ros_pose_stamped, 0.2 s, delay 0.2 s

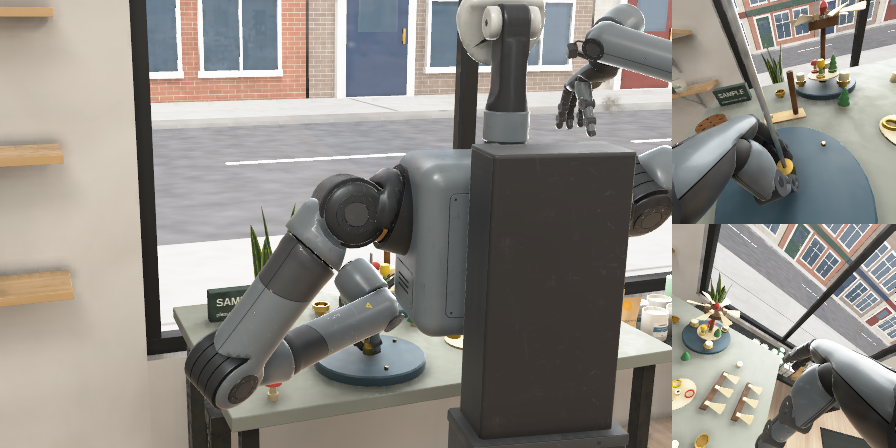R 492 -323 454, 0 0 -100, 100 0 0, 96, tips 17 -13 122, 29 106 123, 6 107 125, -18 107 121. L 431 109 44, 17 -38 -91, -92 -38 -1, 18, tips 18 -26 123, 25 -61 124, 6 -62 124, -13 -40 64. Base. Camera -1097 447 670, 96 -17 -24, -17 -98 1
right_pose: {position: {x: 0.4923, y: -0.3226, z: 0.4543}, orientation: {x: -0.708, y: -0.707, z: -0.001, w: 0.000}}
right_gripper: {position: 0.0960}
right_thumb: {thumb_x: 0.0168, thumb_y: -0.0127, thumb_z: 0.1219}
right_index: {index_x: 0.0291, index_y: 0.1060, index_z: 0.1235}
right_middle: {middle_x: 0.0056, middle_y: 0.1069, middle_z: 0.1246}
right_ring: {ring_x: -0.0180, ring_y: 0.1068, ring_z: 0.1211}
left_pose: {position: {x: 0.4314, y: 0.1095, z: 0.0443}, orientation: {x: 0.812, y: -0.543, z: 0.179, w: 0.116}}
left_gripper: {position: 0.0185}
left_thumb: {thumb_x: 0.0178, thumb_y: -0.0262, thumb_z: 0.1231}
left_index: {index_x: 0.0247, index_y: -0.0606, index_z: 0.1243}
left_middle: {middle_x: 0.0056, middle_y: -0.0619, middle_z: 0.1243}
left_ring: {ring_x: -0.0132, ring_y: -0.0402, ring_z: 0.0641}
base: {forward: 0.0000, left: 0.0000, turn_left: 0.000}

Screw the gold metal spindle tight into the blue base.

right_pose: {position: {x: 0.4922, y: -0.3229, z: 0.4540}, orientation: {x: -0.708, y: -0.706, z: 0.000, w: 0.000}}
right_thumb: {thumb_x: 0.0168, thumb_y: -0.0126, thumb_z: 0.1220}
left_pose: {position: {x: 0.4302, y: 0.1082, z: 0.0454}, orientation: {x: 0.558, y: -0.801, z: 0.127, w: 0.177}}
left_gripper: {position: 0.0028}
left_thumb: {thumb_x: 0.0214, thumb_y: -0.0627, thumb_z: 0.1076}
left_index: {index_x: 0.0227, index_y: -0.0419, index_z: 0.1167}
left_middle: {middle_x: 0.0056, middle_y: -0.0429, middle_z: 0.1153}
left_ring: {ring_x: -0.0132, ring_y: -0.0402, ring_z: 0.0595}
base: {forward: -0.0001, left: 0.0000, turn_left: 0.000}
